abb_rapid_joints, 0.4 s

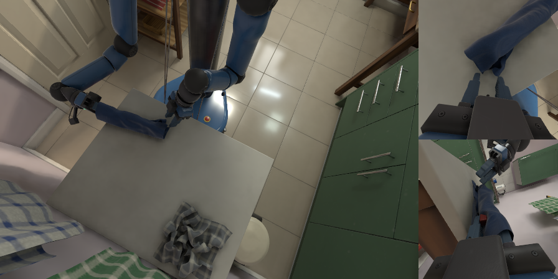R joints 18 10 84 92 -111 -168, 467 -120 815, -5 100 1, 14 -1 99, 28. L joints -16 -10 145 11 -109 -18, 381 92 817, 37 -28 -88, -63 -78 -2, 34. Torso joints 515. Base. Camera 606 305 1521, -30 -6 -95, -44 89 8
T_ROB_R: MoveAbsJ [17.7,9.9,83.9,92.2,-110.5,-167.6], vmax, fine, tool0;
T_ROB_R: g_MoveTo 27.6;
T_ROB_L: MoveAbsJ [-15.6,-9.6,144.8,10.6,-108.7,-17.8], vmax, fine, tool0;
T_ROB_L: g_MoveTo 34.2;
Set_torso [515.0];
Set_base [0.0,0.0,0.0];

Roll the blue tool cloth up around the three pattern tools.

T_ROB_R: MoveAbsJ [17.7,9.9,83.9,92.3,-110.5,-167.6], vmax, fine, tool0;
T_ROB_R: g_MoveTo 23.6;
T_ROB_L: MoveAbsJ [-26.3,-9.7,145.3,-2.0,-107.5,1.7], vmax, fine, tool0;
Set_base [0.0,-0.2,0.0];
